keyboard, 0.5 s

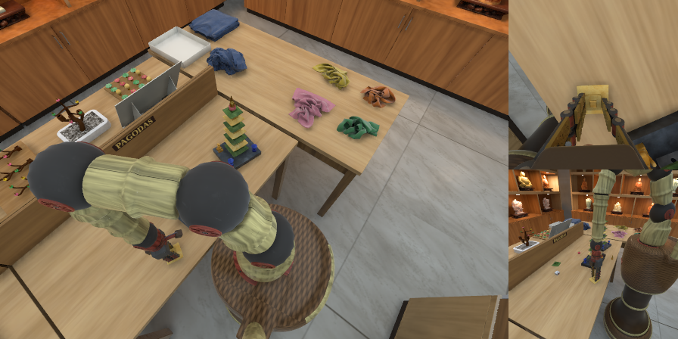R -342 1019 186, 1 100 0, -46 1 89, 32. Base. Camera 1832, 0 87 50, 100 0 0

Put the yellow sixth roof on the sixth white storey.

> d2 r33 w6 x9
